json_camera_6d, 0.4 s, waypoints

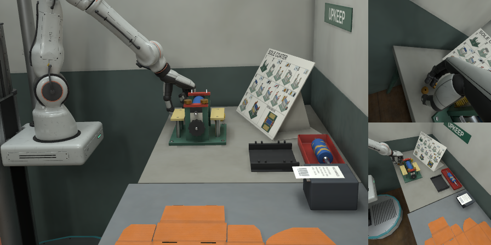R -19 -42 1889, 5 96 27, 82 -19 53, 36, tips 21 38 176, 34 94 178, 9 95 177, -14 57 94, -30 55 84. Base. Camera 532, -5 -96 -28
{"arm": {"position": [-0.019, -0.042, 1.889], "rotation": [-0.563, -0.201, 0.801, 0.825, -0.190, 0.532], "gripper": 0.036, "thumb": [0.021, 0.038, 0.176], "index": [0.034, 0.094, 0.178], "middle": [0.009, 0.095, 0.177], "ring": [-0.014, 0.057, 0.094], "little": [-0.030, 0.055, 0.084]}, "base": [0.000, 0.000, 0.000]}

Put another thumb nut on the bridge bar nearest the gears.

{"arm": {"position": [-0.017, -0.024, 1.895], "rotation": [-0.562, -0.207, 0.801, 0.826, -0.196, 0.529], "gripper": 0.036, "thumb": [0.021, 0.039, 0.177], "index": [0.034, 0.094, 0.178], "middle": [0.009, 0.095, 0.177], "ring": [-0.014, 0.057, 0.094], "little": [-0.030, 0.056, 0.084]}, "base": [0.000, 0.000, 0.000]}
